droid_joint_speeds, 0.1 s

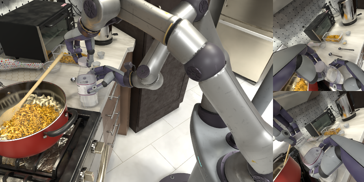R joints -31 35 114 61 -63 30, 593 -100 94, 87 34 -35, 37 -93 0, 62, tips 17 8 137, 26 87 138, 5 86 137, -15 83 134. L joints -39 49 43 -16 62 0, 600 -93 202, 2 -1 -100, -78 62 -2, 33, tips 18 -26 137, 25 -77 137, 5 -74 138, -11 -28 71. Camera 432 521 579, -3 -77 -64, -100 0 6

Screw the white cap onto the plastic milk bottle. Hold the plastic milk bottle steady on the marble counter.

[0.00, 0.00, 0.00, 0.00, 0.00, 0.00, 0.56, 0.000, -0.022, -0.002, 0.010, 0.007, -0.002, 0.000, 0.000, 0.000, 0.000, 0.000, 0.000, 0.00, 0.00, 0.00, 0.00, 0.00, 0.00, 0.83, 0.000, 0.000, 0.000, 0.000, 0.000, 0.000, 0.000, 0.000, 0.000, 0.000, 0.000, 0.000]
